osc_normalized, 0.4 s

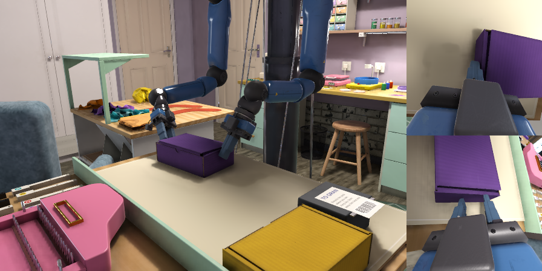R 525 -147 65, 47 67 -58, 81 -6 58, 43. L 538 111 66, 53 -20 -83, -17 -98 13, 0. Base. Camera 1333 670 423, -75 -60 -29, -62 78 -3

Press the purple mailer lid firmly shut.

[0.049, 0.018, 0.335, -0.095, 0.034, -0.054, 0.96, 0.014, 0.182, 0.302, 0.002, -0.006, -0.003, 1.00, 0.002, -0.001, 0.000]
